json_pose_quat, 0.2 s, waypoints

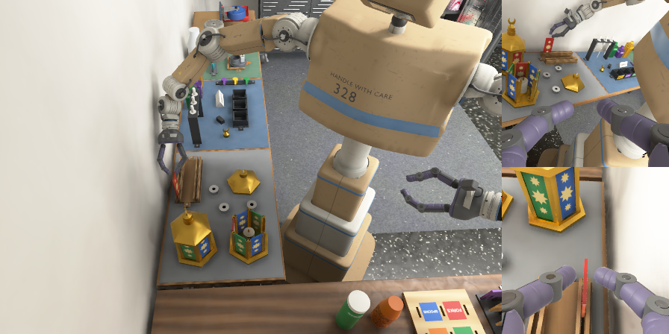R 398 -536 152, 62 45 -64, 59 -81 -1, 15, tips 0 -16 146, 0 16 146. L 289 183 444, -10 -93 -36, -92 -5 39, 20, tips 0 18 146, 0 -18 146. Base. Camera 886 114 1074, -54 -35 -77, -53 85 0
{"right": {"position": [0.398, -0.536, 0.152], "rotation": [0.133, -0.862, -0.277, -0.402], "gripper": 0.015, "thumb": [0.000, -0.016, 0.146], "index": [0.000, 0.016, 0.146]}, "left": {"position": [0.289, 0.183, 0.444], "rotation": [0.494, 0.668, -0.482, 0.279], "gripper": 0.020, "thumb": [0.000, 0.018, 0.146], "index": [0.000, -0.018, 0.146]}, "base": [0.000, 0.000, 0.000]}

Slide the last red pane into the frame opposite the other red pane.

{"right": {"position": [0.400, -0.536, 0.130], "rotation": [0.129, -0.864, -0.274, -0.404], "gripper": 0.016, "thumb": [0.000, -0.016, 0.145]}, "left": {"rotation": [0.495, 0.667, -0.481, 0.279], "gripper": 0.019, "thumb": [0.000, 0.019, 0.146], "index": [0.000, -0.019, 0.147]}}
